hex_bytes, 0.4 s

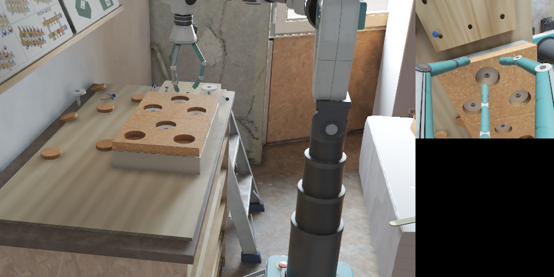R -75 566 1610, -1 100 -2, 59 -1 -81, 64, tips 0 -39 200, 33 19 199, -33 20 199. Base. Camera 690, 1 43 90, 100 -1 0

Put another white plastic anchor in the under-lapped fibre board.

8137EC806800800800A238008008008008008008008008008007EA800
